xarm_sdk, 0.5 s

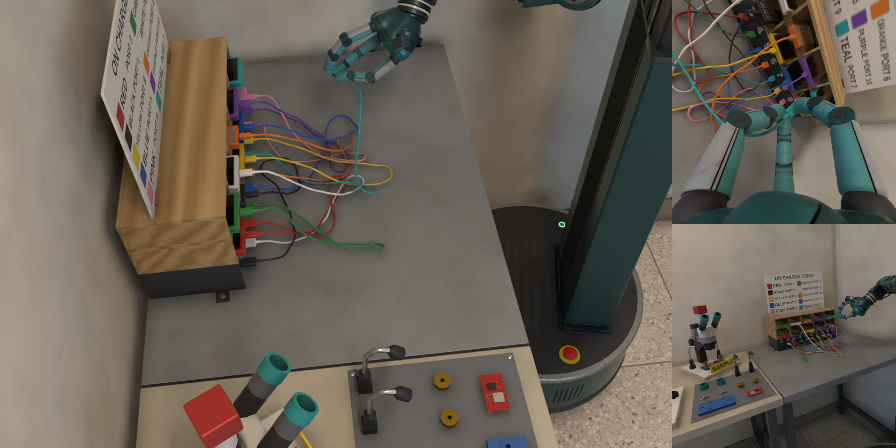R 437 57 189, 80 39 -45, 58 -68 45, 11, tips 0 -8 152, 20 12 154, -8 5 153. Base. Camera 245 1081 1058, 13 -61 -78, -99 -14 -6
arm.set_servo_cartesian([436.8, 57.4, 188.6, 135.5, -50.5, 77.5])
arm.set_gripper_position(61)
arm.move_thumb(0.0, -7.9, 152.3)
arm.move_index(20.3, 11.7, 154.4)
arm.move_middle(-8.3, 4.8, 153.3)
base.move(0.0, 0.0, 0.0)

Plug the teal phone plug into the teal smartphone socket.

arm.set_servo_cartesian([521.3, 10.9, 174.1, 131.2, -52.5, 69.6])
arm.set_gripper_position(0)
arm.move_thumb(0.0, -6.4, 151.4)
arm.move_index(15.7, 9.0, 152.7)
arm.move_middle(-6.7, 4.0, 152.8)
